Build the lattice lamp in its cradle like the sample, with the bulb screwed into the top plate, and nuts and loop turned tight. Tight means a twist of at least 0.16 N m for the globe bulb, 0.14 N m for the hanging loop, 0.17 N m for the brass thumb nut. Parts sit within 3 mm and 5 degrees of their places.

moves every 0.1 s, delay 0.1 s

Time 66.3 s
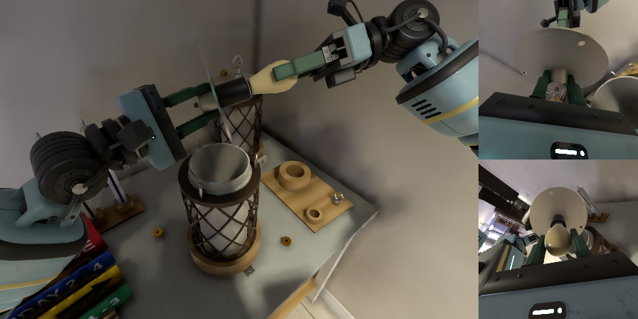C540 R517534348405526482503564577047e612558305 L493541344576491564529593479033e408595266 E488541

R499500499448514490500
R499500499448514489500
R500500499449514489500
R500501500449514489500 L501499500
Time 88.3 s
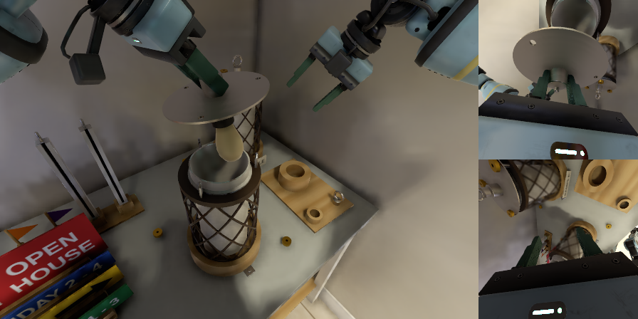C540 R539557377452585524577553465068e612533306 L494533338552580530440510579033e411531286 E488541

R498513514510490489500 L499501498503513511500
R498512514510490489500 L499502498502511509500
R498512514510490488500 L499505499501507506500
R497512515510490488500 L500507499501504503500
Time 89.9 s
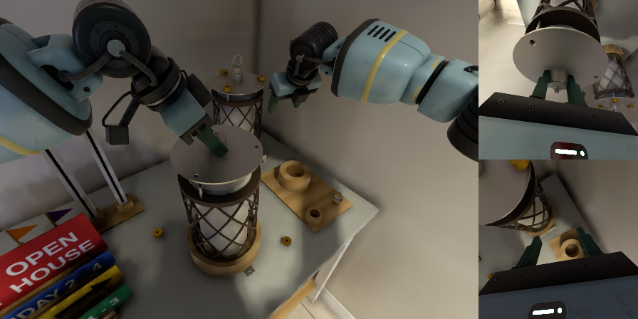C540 R536578405491587549595494529068e588535316 L494560337545586524454499589033e409543286 E488541

R500500500500500500500
hold
hold
L501503500500499500500
L502507500500498500500
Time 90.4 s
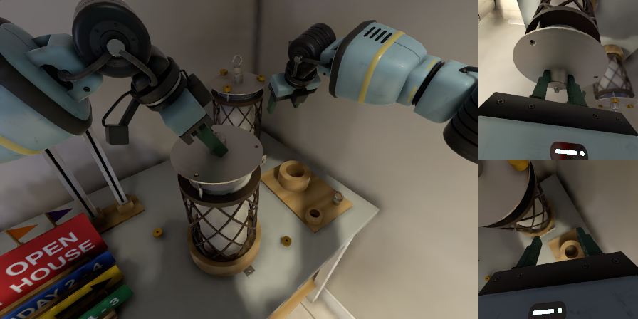C540 R536579405491587549595493529068e587536317 L494560337545586525453499589033e409543286 E488541

L502508500
L501507500
L500507500
L500507500
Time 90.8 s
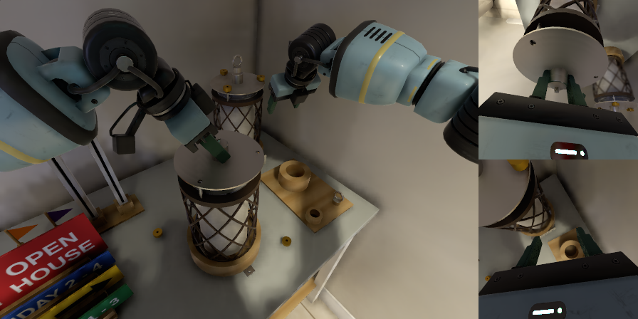C540 R536579405491587549595493529068e587536317 L495564337544586525452499588033e409545286 E488541

L500505500
L500503500
hold
L500500499
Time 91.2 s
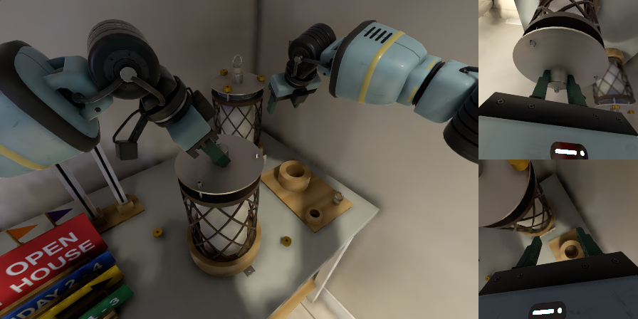C540 R536579405491587549595493529068e587536317 L495566337544586525452499588033e409546286 E488541

hold
hold
L500501500500500500521
hold
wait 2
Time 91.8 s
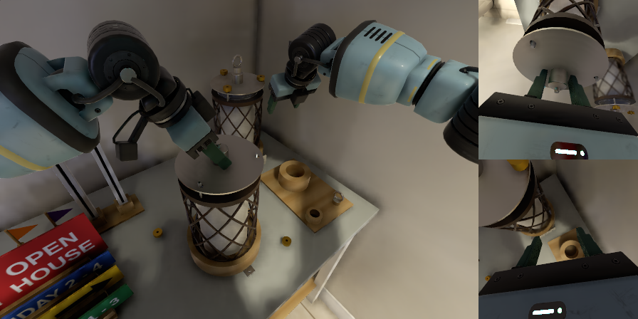C540 R536579405491587549595493529068e587536317 L495566337544586525452499588054e409547286 E488541

L500499500
L500494500
L500486500
L500476500
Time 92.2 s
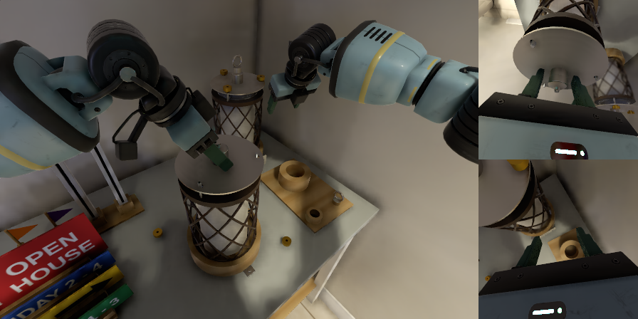C540 R536579405491587549595493529068e587536317 L495565337544586525452499588054e409546286 E488541

L499469500
L496470499499498500500
L491477497497496501488
L481483495495493502500
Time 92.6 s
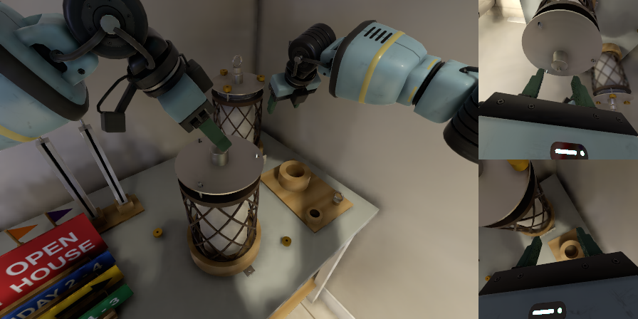C540 R536579405491587549595493529068e587536317 L493552337544586525450500587054e410538286 E488541

L470489494493490503500
R500500500 L460501496491488503500
L454512499490487504500e477499487
L455525502490486504500
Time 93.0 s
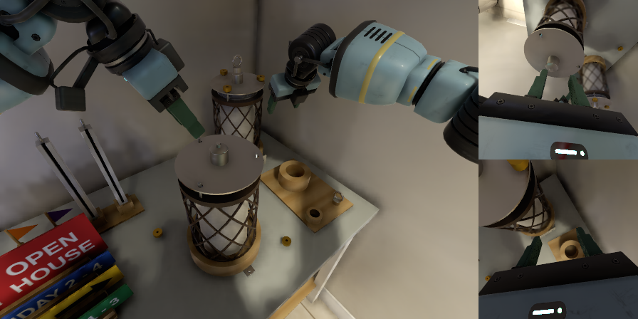C540 R536579405491587549595493529068e587536317 L479550335536591521437507577042e402535282 E488541

L459533505491485504500
L464540507491485505500
L469543508491486506500
L475546507492486505500
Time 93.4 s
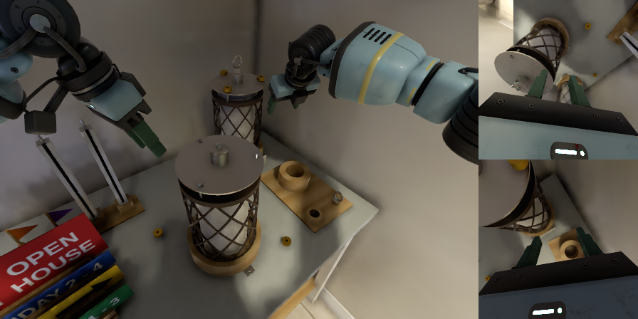C540 R536579405491587549595493529068e587536317 L463563337527595516423512562042e397540279 E488541

L479548507493485505500
L482550506494485506500
L486551505494486506500
L490551504494486506500
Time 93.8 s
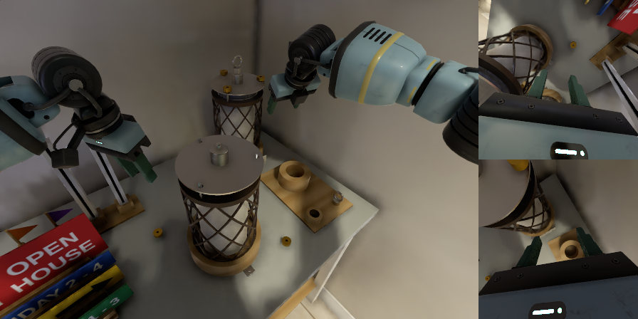C540 R536579405491587549595493529068e587536317 L453587340515598509409511539042e396550278 E488541

L492552504494486506500
L494552503495486506500
L497551501496486506500
L498549500497488506500
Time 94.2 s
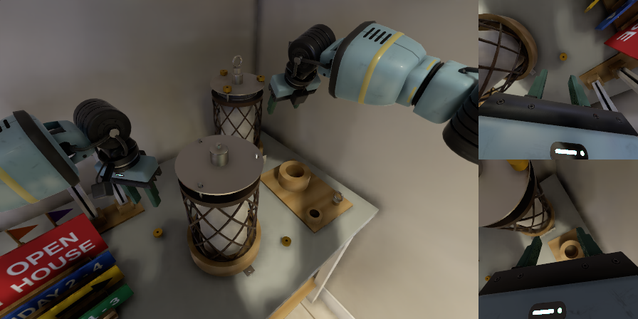C540 R536579405491587549595493529068e587536317 L449607342506600503402506521042e399557279 E488541

L500543500498492504500
L500531500
L500519500
L499509500
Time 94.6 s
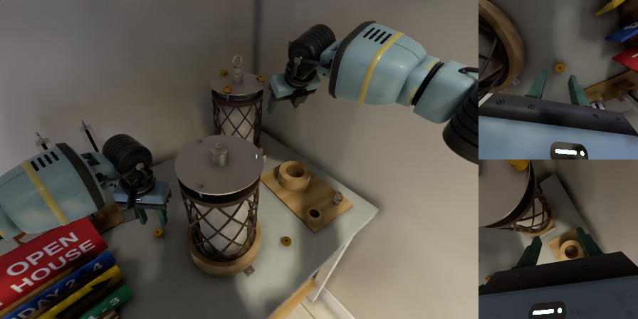C540 R536579405491587549595493529068e587536317 L449626342500600499400500508042e404565280 E488541

L500502500
hold
hold
L499505500500499500500
L497512501
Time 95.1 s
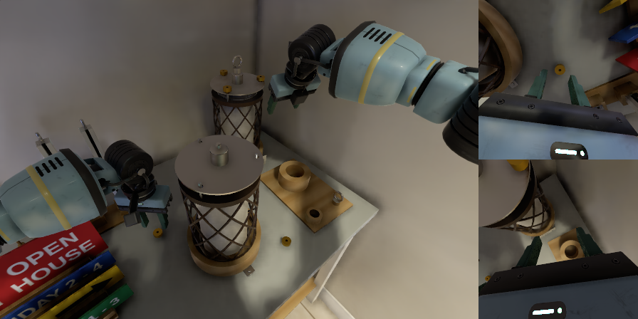C540 R536579405491587549595493529068e587536317 L449628342500600500400500508042e404566280 E488541

L497519501
L498522501
L500520501
L500514500
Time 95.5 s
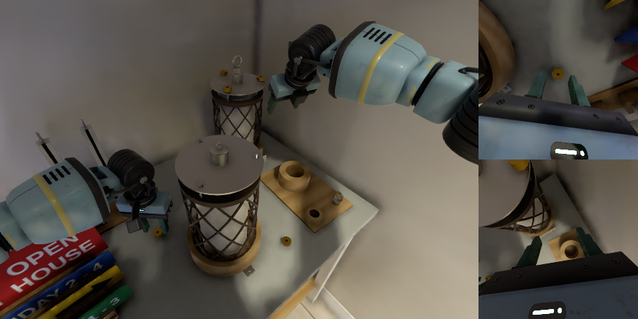C540 R536579405491587549595493529068e587536317 L448635342500600500400500507042e405569280 E488541

L500507500
hold
hold
L500500500500500500472
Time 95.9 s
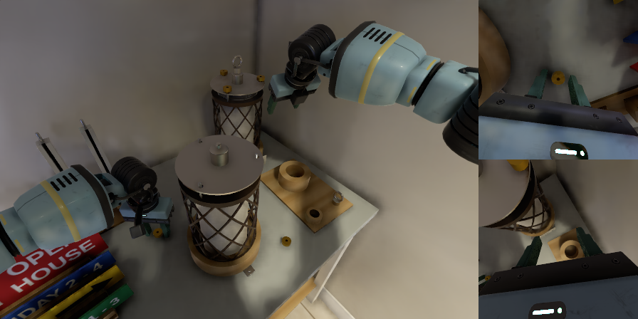C540 R536579405491587549595493529068e587536317 L448639343500600500400500507042e406571279 E488541

hold
hold
hold
hold
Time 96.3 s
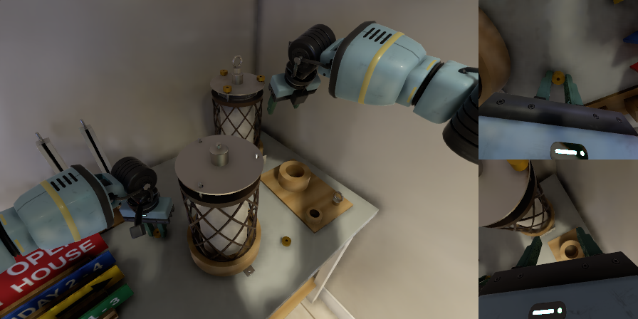C540 R536579405491587549595493529068e587536317 L448639343500600500400500507024e406571279 E488541

hold
L500493500
L500485500
L500473500500498500500
L501464498500494499500
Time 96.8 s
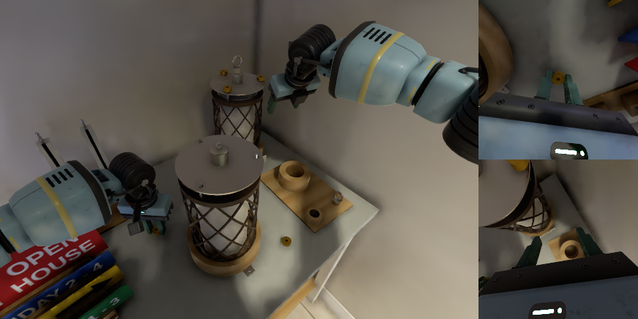C540 R536579405491587549595493529068e587536317 L448635342500600500400500507024e405570279 E488541

L501460496500490498500
L502460495499486497500
L505457494499483497500e491480500
L506455494499482497500
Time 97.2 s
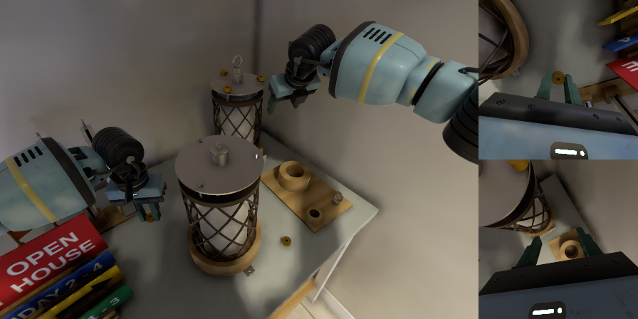C540 R536579405491587549595493529068e587536317 L449617341504600500401504489024e401563279 E488541

L508454494499482497500
L510454493499482498500
L511454493499482498500
L512455494498481498500
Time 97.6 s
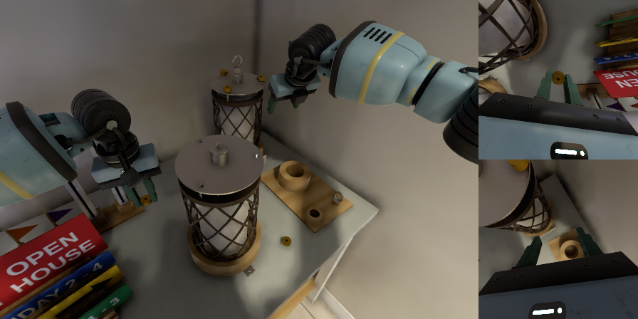C540 R536579405491587549595493529068e587536317 L453596338507600501408507462024e398554279 E488541

L514456494498481499500
L516457494498482500500
L517459493498482500500e508468505
L518461492498482500500e509465504
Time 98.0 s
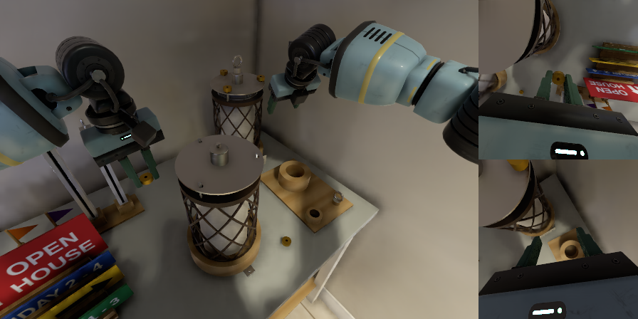C540 R536579405491587549595493529068e587536317 L459577335509600501422507438024e401545282 E488541

L521463491498482501500e513465504
L524468490498481502500e516468504
L528476488498481502500e518476505
L530484486498482503500e521476505
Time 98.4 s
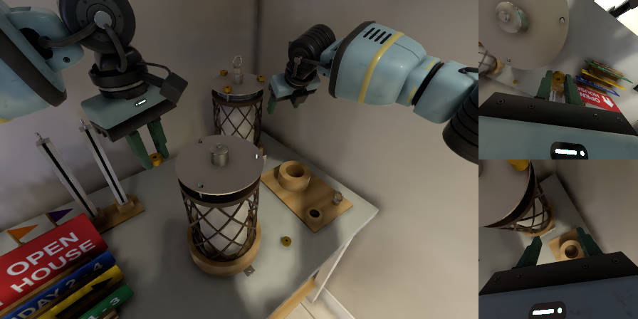C540 R536579405491587549595493529068e587536317 L469562330507600501443504418024e406530284 E488541

L530494485499482504500e519479503
L529500486500483503500e519485504
L525502487499485502500
L519500489499488502500
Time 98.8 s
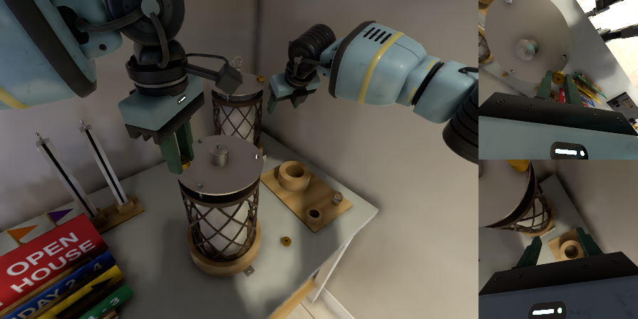C540 R536579405491587549595493529068e587536317 L482560324502600500466501406024e415521285 E488541

L514494492500493501500
L510493494500497500500
L505495497
hold
